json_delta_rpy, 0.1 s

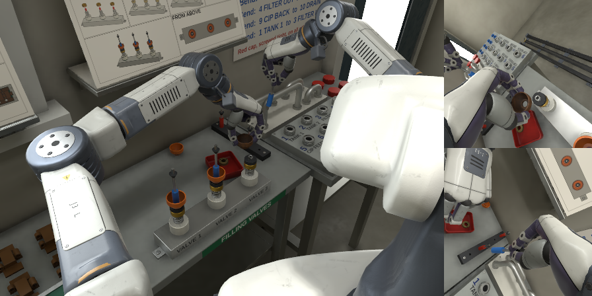R 750 -49 1052, 25 1 -97, 37 92 11, 0, tips 15 38 125, 23 47 124, 6 52 126, -10 41 60, -22 40 55. L 621 43 963, -1 0 -100, -34 94 1, 35, tips 15 -21 125, 24 -70 125, 6 -71 125, -10 -41 58, -21 -40 52. Base. Camera -88 152 1484, 79 -6 -61, -8 -100 0

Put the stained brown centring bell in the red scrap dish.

{"right": {"grip": 0.01}, "left": {"position": {"x": 12.3, "y": 8.8, "z": -14.0}, "rotation": {"roll": 0.0, "pitch": 0.0, "yaw": 7.7}, "grip": 0.21}}
